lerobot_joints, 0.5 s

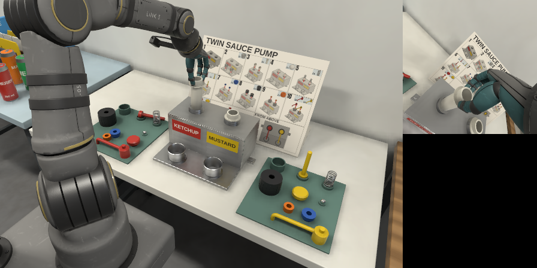R joints -56 19 -55 102 17 31 -1, 548 68 219, 0 0 -100, 100 -5 0, 27, tips 13 19 104, 20 59 105, 6 58 105. Torso joints 535. Base. Camera -136 -322 616, 70 38 -60, 49 -87 2
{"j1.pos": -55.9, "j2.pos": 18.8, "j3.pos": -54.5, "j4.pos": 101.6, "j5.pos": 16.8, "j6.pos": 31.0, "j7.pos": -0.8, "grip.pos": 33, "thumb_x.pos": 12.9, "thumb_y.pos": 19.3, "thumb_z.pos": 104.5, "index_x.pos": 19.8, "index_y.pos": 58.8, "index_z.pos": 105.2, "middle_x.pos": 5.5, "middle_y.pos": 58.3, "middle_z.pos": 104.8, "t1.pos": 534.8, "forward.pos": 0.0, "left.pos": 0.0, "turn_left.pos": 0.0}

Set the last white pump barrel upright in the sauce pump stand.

{"j1.pos": -50.8, "j2.pos": 21.8, "j3.pos": -48.7, "j4.pos": 106.1, "j5.pos": 21.8, "j6.pos": 23.4, "j7.pos": -4.8, "grip.pos": 14, "thumb_x.pos": 14.6, "thumb_y.pos": 36.8, "thumb_z.pos": 100.0, "index_x.pos": 18.5, "index_y.pos": 48.9, "index_z.pos": 102.6, "middle_x.pos": 5.2, "middle_y.pos": 51.3, "middle_z.pos": 102.6, "t1.pos": 534.8, "forward.pos": 0.0, "left.pos": -0.1, "turn_left.pos": 0.0}
